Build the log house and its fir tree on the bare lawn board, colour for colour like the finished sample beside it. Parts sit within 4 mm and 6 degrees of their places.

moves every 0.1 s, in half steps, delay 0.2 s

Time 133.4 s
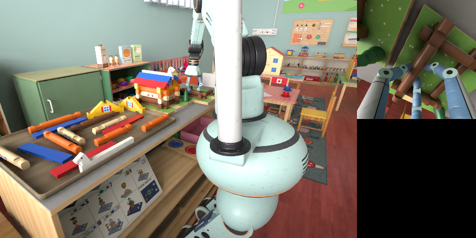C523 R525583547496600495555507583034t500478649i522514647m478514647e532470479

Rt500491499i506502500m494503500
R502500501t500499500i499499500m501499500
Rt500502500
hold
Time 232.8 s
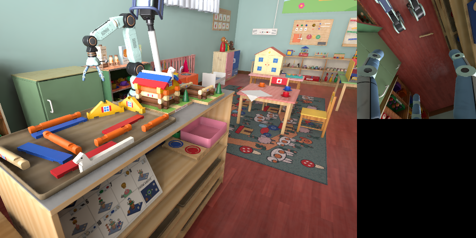C523 R352581613500600500495500400142t500418647i571541647m429541646e404484674

R502530501e505538503
R502522501e505530503
R500514500e504516502
hold
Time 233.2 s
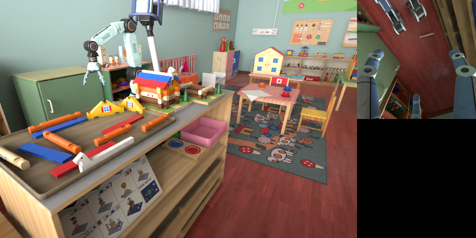C523 R352588613500600501495501400142t500418647i571541647m429541646e405492674

hold
R500502500
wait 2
R504518497t500506500i495497500m506497500
R508540493t500512500i489494500m511494500
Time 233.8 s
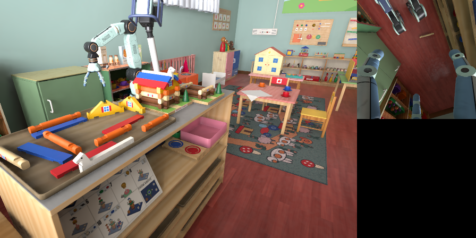C523 R352589613500600501495501400142t500418647i571541647m429541646e405493674

R516566488500504500500t500512500m511494500
R519586485500508500500t500510500i491495500m510494500
R523598483499510502500t500507500i491495500m510494500
R523604483499514502500t500505500i491495500m510494500
